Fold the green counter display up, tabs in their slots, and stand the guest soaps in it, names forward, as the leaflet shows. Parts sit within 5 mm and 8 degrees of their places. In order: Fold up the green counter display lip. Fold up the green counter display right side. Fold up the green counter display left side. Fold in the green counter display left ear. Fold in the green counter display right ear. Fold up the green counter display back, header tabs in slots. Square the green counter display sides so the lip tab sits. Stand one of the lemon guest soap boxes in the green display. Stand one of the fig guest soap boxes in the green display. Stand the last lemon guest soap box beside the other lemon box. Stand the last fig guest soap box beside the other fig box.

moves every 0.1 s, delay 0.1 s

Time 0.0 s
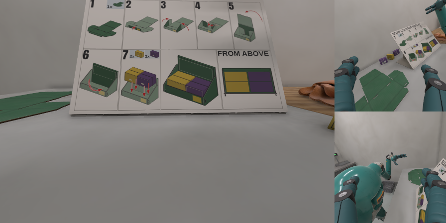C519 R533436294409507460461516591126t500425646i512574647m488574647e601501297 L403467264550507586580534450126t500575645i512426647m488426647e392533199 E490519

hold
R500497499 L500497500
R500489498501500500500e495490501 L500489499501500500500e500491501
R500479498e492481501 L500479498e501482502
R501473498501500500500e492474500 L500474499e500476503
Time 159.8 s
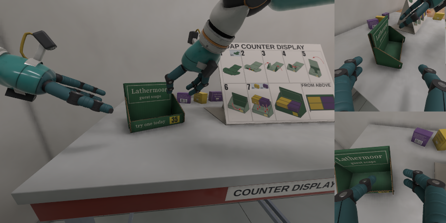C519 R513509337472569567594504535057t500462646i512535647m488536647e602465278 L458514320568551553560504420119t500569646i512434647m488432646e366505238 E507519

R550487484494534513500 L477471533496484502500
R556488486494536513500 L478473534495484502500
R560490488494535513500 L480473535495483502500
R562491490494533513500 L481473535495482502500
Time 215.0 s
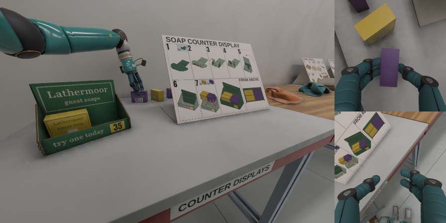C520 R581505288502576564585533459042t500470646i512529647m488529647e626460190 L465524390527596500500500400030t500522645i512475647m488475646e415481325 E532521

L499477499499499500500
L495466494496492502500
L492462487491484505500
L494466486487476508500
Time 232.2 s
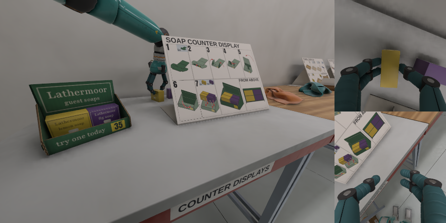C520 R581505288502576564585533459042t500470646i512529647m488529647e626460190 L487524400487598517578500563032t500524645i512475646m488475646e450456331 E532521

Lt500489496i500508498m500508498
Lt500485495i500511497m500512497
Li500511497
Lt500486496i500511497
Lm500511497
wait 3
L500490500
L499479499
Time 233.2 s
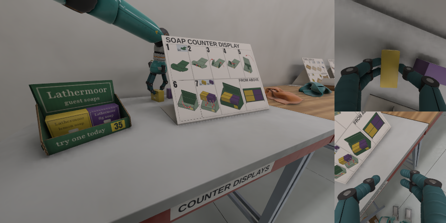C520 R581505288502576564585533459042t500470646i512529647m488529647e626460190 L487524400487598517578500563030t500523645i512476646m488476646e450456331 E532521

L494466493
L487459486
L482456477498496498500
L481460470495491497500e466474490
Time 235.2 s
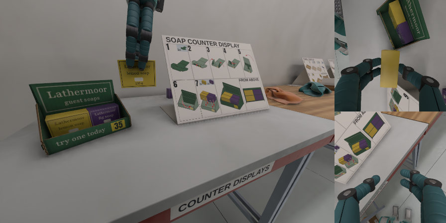C520 R581505288502576564585533459042t500470646i512529647m488529647e626460190 L484496317479598503469490595030t500523645i512476646m488476646e423427319 E532521

L503514487502496502500
hold
L500500500
hold
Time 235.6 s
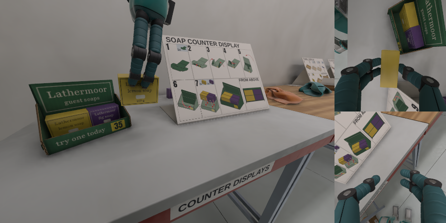C520 R581505288502576564585533459042t500470646i512529647m488529647e626460190 L486502310474596507462483591030t500523645i512476646m488476646e430427320 E532521

B500500501
B500500509
B500500524
B500500542
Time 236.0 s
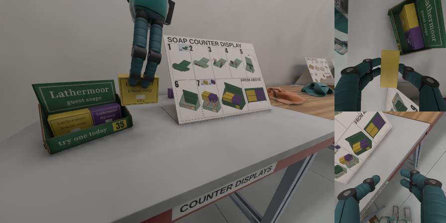C520 R581505288502576564585533459042t500470646i512529647m488529647e626460189 L486502310474596506462484591030t500523645i512476646m488476646e431427321 E532521

B500500555
B500500564
B500500567
B500500564
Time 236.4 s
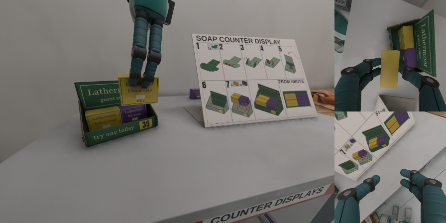C520 R581505288502576564585533459042t500470646i512529647m488529647e625460186 L486502310475596506462484591030t500523645i512476646m488476646e433427322 E532521

B500500556
B500500544
B500500528
hold
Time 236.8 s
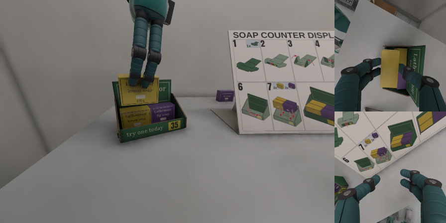C520 R581505288502577564585532459042t500470646i512529647m488529647e626460190 L486502310475597506462484591030t500523645i512476646m488476646e430427320 E532521

hold
L500501500 B500500500
L500507503
L499513505499500500500
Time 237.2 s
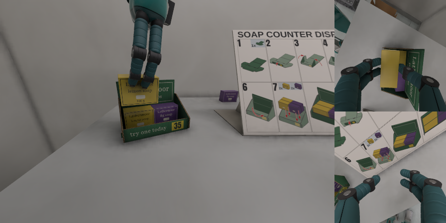C520 R581505288502576564585533459042t500470646i512529647m488529647e626460190 L486502311475596506462484591030t500523645i512476646m488476646e430427320 E532521

L500516507499499499500
L500515506499499499500
L499509504
L500503501
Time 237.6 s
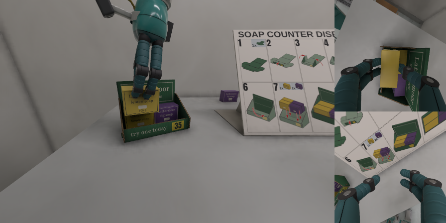C520 R581505288502576564585533459042t500470646i512529647m488529647e626460190 L486509313475597505461486591030t500523645i512476646m488476646e430430322 E532521

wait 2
L500500500
L499502500
L498503499
L498504499
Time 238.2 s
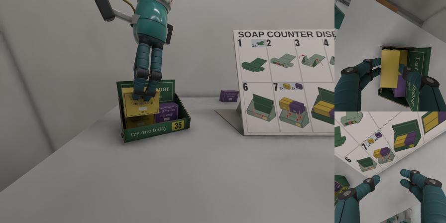C520 R581505288502576564585533459042t500470646i512529647m488529647e626460190 L486510313475597505461485591030t500523645i512476646m488476646e430431322 E532521

L499505500
L500505500
L500505500
L500505500
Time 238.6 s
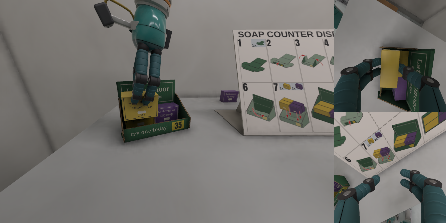C520 R581505288502576564585533459042t500470646i512529647m488529647e626460190 L485512313475597505461485591030t500523645i512476646m488476646e430431323 E532521

L500505500
L500504500
L500504500
L500505500
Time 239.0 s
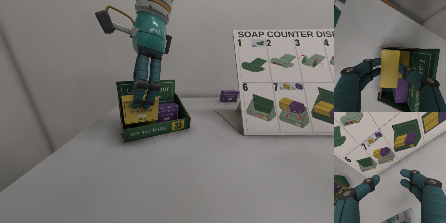C520 R581505288502576564585533459042t500470646i512529647m488529647e626460190 L485514313475597505461485591030t500523645i512476646m488476646e430432323 E532521

L500505500
L500505500
L500504500
L500504500
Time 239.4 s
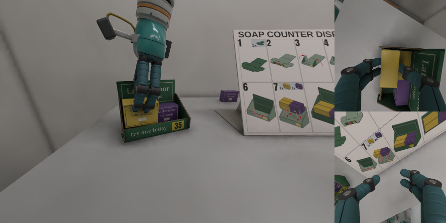C520 R581505288502576564585533459042t500470646i512529647m488529647e626460190 L485516313475597505461485591030t500523645i512476646m488476646e431433324 E532521

L500504500
L499505501
L499504501
L500504500
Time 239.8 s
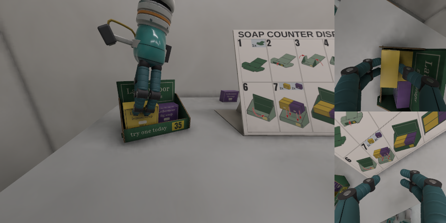C520 R581505288502576564585533459042t500470646i512529647m488529647e626460190 L485518313475597505461485591030t500523645i512476646m488476646e431434324 E532521

L500504500
L500504500
L500504501
L500504500
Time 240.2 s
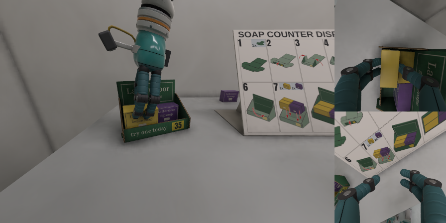C520 R581505288502576564585533459042t500470646i512529647m488529647e626460190 L485520314475597505461485591030t500523645i512476646m488476646e432435325 E532521

L500500500
hold
hold
hold
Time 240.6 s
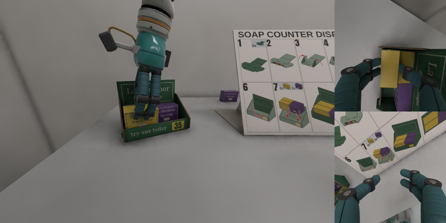C520 R581505288502576564585533459042t500470646i512529647m488529647e626460190 L485520314475597505461485591030t500523645i512476646m488476646e432435325 E532521

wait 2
L500499500t500493498i500506499m500506499
Lt500501500i500501500m500501500
L500499500t500502500i500498500m500499500
L500498500t500503500i500497500m500497500
L500496500t500503500i500496500m500496500
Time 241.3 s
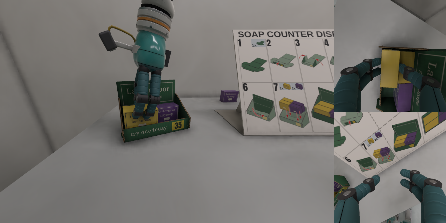C520 R581505288502576564585533459042t500470646i512529647m488529647e626460190 L485520314475597505461485591033t500525645i512475646m488475646e432435325 E532521

L501493499t500506500i500495500m500495500
L501488498i500497500
L501484497t500504500i500498500
L502480496t500502500i500499500
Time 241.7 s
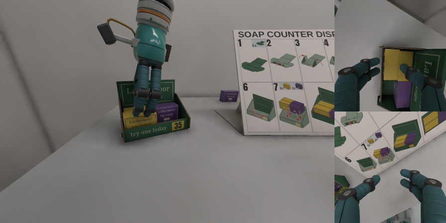C520 R581505288502576564585533459042t500470646i512529647m488529647e626460190 L485515313475597505461485591043t500530645i512470646m488470646e431433324 E532521

L502479496
L501487497
L500496499
hold
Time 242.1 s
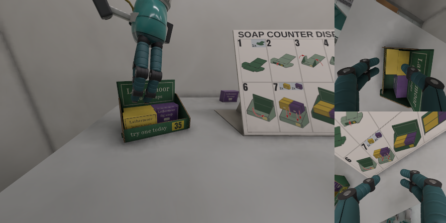C520 R581505288502576564585533459042t500470646i512529647m488529647e626460190 L486509312475597505461485591045t500532645i512470646m488469646e430431323 E532521

hold
L496476498501499498500t500505500i500495500m500496500
L489454499502498495500m500495500
L477451507503497491500t500505500i500495500
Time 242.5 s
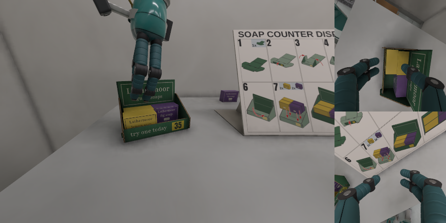C520 R581505288502576564585533459042t500470646i512529647m488529647e626460190 L484502311478597506460485590049t500534645i512468646m488468646e423428319 E532521

L467462518503497489500
L461473530503496488500
L460485538503496489500
L461495542502497490500
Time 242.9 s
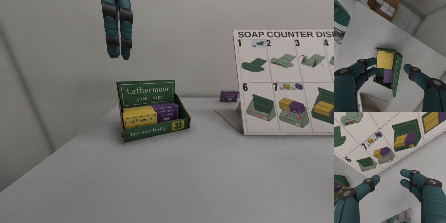C520 R581505288502576565585533459042t500470646i512529647m488529647e626460190 L471487320494599509453489588055t500537645i512464646m488465646e397435308 E532521

L463500544502498491500
L464505546503498492500
L467509547503498493500
L469512548502498493500
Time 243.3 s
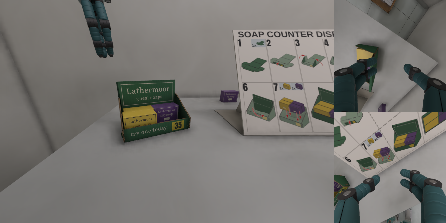C520 R581505288502576565585533459042t500470646i512529647m488529647e626460190 L457487337506599511449493586055t500537645i512464646m488465646e386441300 E532521

L471514549502498494500
L473515548502498494500
L476516544502498495500
L481515539501499496500
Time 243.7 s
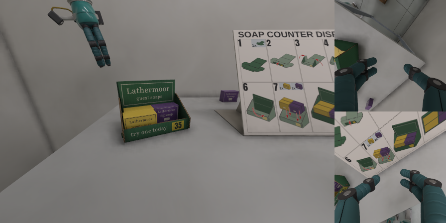C520 R581505288502576564585533459042t500470646i512529647m488529647e626460190 L444493358515598513447497585055t500537645i512464646m488465646e383444297 E532521

L485513533501499497500
L488512530502499497500
L488511528502499497500
L492507518
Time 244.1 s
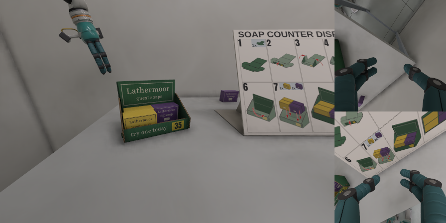C520 R581505288502576564585533459042t500470646i512529647m488529647e626460190 L436499373520597514445499584055t500537645i512464646m488465646e386443301 E532521

hold
hold
L500500499500500500500
hold
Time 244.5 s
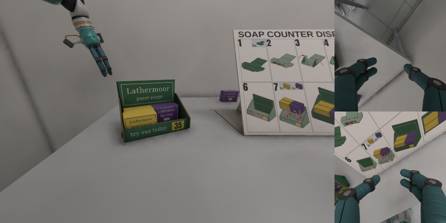C520 R581505288502576564585533459042t500470646i512529647m488529647e626460190 L434501377521597515445499584055t500537645i512464646m488465646e387443302 E532521

hold
B500500499
B501499492
B504496480
B507493465
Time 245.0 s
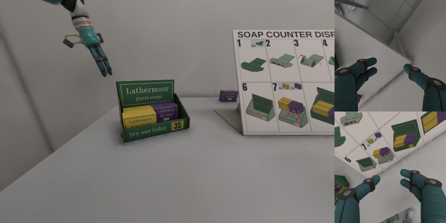C520 R581505288502576564585533459042t500470646i512529647m488529647e626460190 L434501377522597515445500584055t500537645i512464646m488465646e388444302 E532521

B509491451
L502500501 B511489440
B512488433
B513487428
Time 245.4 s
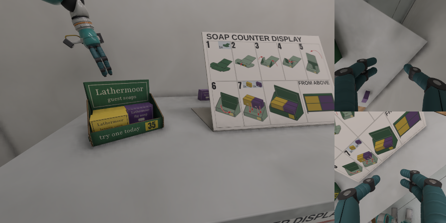C520 R581505288502576564585533459042t500470646i512529647m488529647e626460190 L435501377522597514445500584055t500537645i512464646m488465646e387443303 E532521

B513487426
B513487428
B512488434
B510489443
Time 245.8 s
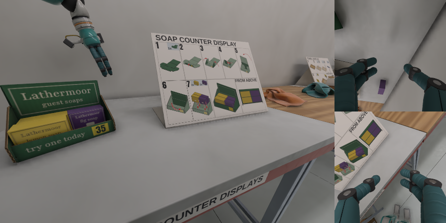C520 R581505288502576564585533459042t500470646i512529647m488529647e626460190 L435501377521597514445500584055t500537645i512464646m488465646e387443303 E532521

B508491454
B506494467
B503497481
hold
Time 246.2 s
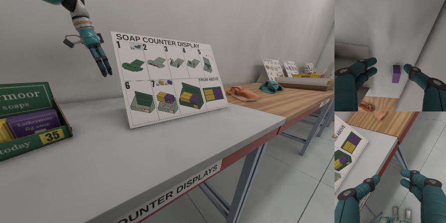C520 R581505288501576565585533459042t500470646i512529647m488529647e626460190 L434501377521597514445500584055t500537645i512464646m488465646e387443303 E532521

hold
hold
hold
hold
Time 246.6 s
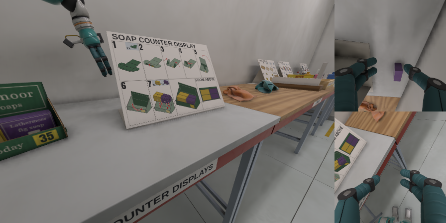C520 R581505288502576564585533459042t500470646i512529647m488529647e626460190 L434501377521597515445500584055t500537645i512464646m488465646e388443303 E532521

L512503515
L523506529
L530508536
L529508537
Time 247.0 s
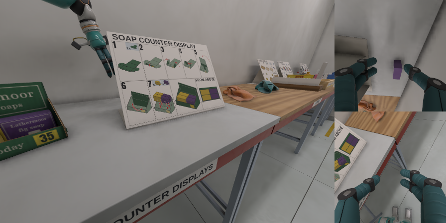C520 R581505288502576564585533459042t500470646i512529647m488529647e626460190 L439502383522597514445500584055t500537645i512464646m488465646e393443308 E532521

L528507536
L528507535
L528508535500501500500
L526507533
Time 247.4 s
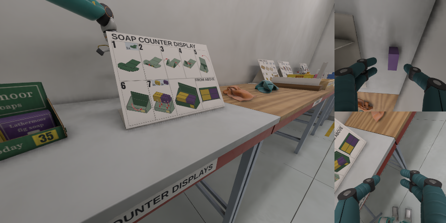C520 R581505288502576564585532459042t500470646i512529647m488529647e626460190 L452505399521597514445500584055t500537645i512464646m488465646e411446321 E532521

L517504521
L505501508
L499499501
hold
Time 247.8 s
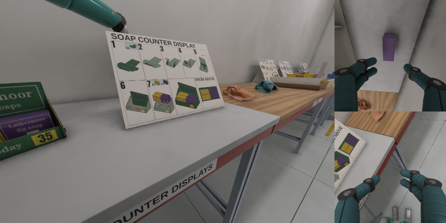C520 R581505288502576564585533459042t500470646i512529647m488529647e626460190 L459507407522597513446501584055t500537645i512464646m488465646e426450328 E532521

L500503500
L500515498501499500500
L499528495e489503497
L498532496
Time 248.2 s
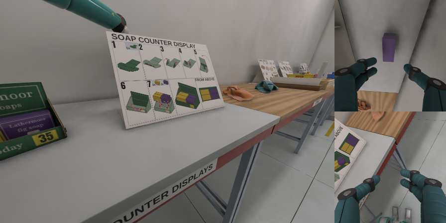C520 R581505288502576564585533459042t500470646i512529647m488529647e626460190 L459509407522597514446500584055t500537645i512464646m488465646e424451328 E532521

L499528499
L500525500
L500518500
L500509500
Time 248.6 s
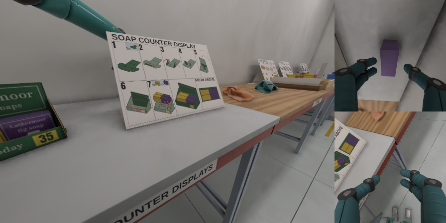C520 R581506288502576564585533459042t500470646i512529647m488529647e626460190 L459523406521597514446500584055t500537645i512464646m488465646e423455328 E532521

L500503500
hold
L500500500500499500500
hold
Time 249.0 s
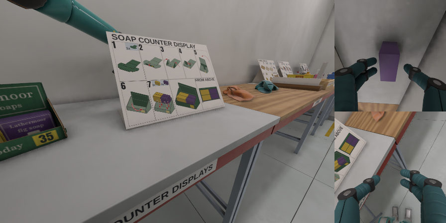C520 R581506288502576564585533459042t500470646i512529647m488529647e626460190 L459525406522597515446500584055t500537645i512464646m488465646e423456328 E532521

hold
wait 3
L499500499
hold
hold
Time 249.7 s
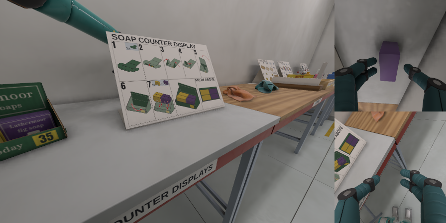C520 R581506288502576564585533459042t500470646i512529647m488529647e626460190 L459525406521597515445500583055t500537645i512464646m488465646e423455328 E532521

hold
Lt500495500i500505500m500505500
hold
Lm500505500
Lt500495500i500505500m500505500
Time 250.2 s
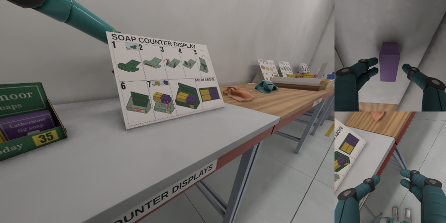C520 R581506288502576564585533459042t500470646i512529647m488529647e626460190 L459525406521597515445499583047t500533645i512468646m488469647e422455328 E532521

Lt500495500i500505500m500505500
Lt500495500m500505500
Lt500495500i500505500m500505500
Lt500495500i500505500m500505500
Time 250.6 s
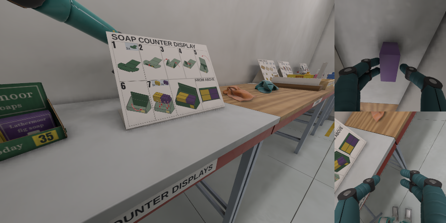C520 R581506288502576564585533459042t500470646i512529647m488529647e626460190 L459525406521597515445499583037t500527645i512473646m488473647e422455328 E532521

Lt500495500m500505500
Lt500495500i500504500m500505500
Lt500497499i500502499m500503499
Lt500491497i500506498m500507498
Lt500486495i500511497m500511496
Lt500485495i500511497m500511496
Lt500485495i500512497m500512496
Lm500512497
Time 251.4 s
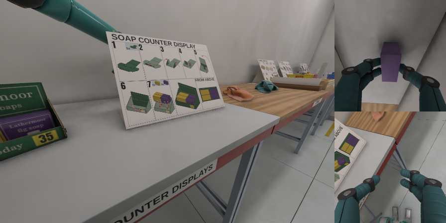C520 R581506288502576564585533459042t500470646i512529647m488529647e626460190 L459525406521597515445499583030t500524645i512477646m488477646e422455328 E532521

hold
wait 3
L500491500
L499481498
L496468493
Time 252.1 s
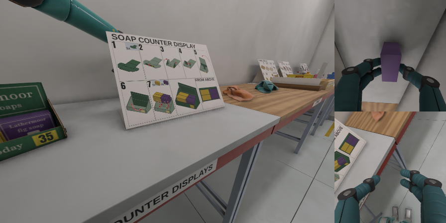C520 R581506288502576564585533459042t500470646i512529647m488529647e626460190 L459522406522597515445500583030t500524645i512477646m488477647e422455328 E532521

L492460487
L486457478
L481460470
L477464465500501500500
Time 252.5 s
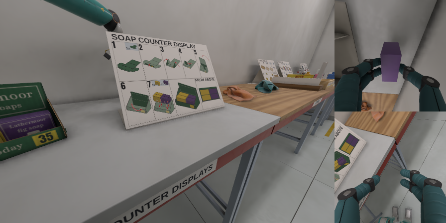C520 R581506288502576564585533459042t500470646i512529647m488529647e626460190 L453504397521596515445499583030t500524645i512477646m488477647e410445320 E532521

L475468461
L475472458501500501500
L477474456503500502500
L478477454504501503500
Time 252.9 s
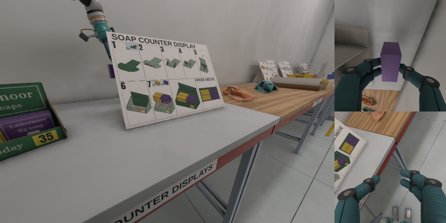C520 R581506288502576564585533459042t500470646i512529647m488529647e626460190 L443493382521596517445497583030t500524645i512477646m488477647e396442310 E532521

L480479452504501504500
L484480450504500504500e470512465
L489482450504500504500e475514468
L495486455503501503500
